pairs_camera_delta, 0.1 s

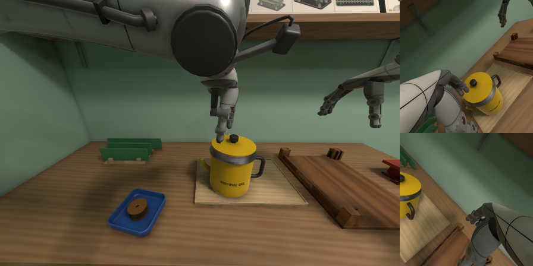R 433 -49 397, 0 91 41, -24 -40 89, 104, tips 9 -10 133, 25 112 135, 7 113 135, -11 113 131. L 60 -9 325, 0 91 41, -27 40 -88, 69, tips 12 -9 134, 26 -94 135, 7 -94 135, -11 -43 71. Base. Head -14 24. Camera 411, 0 -91 -41

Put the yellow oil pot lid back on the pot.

done
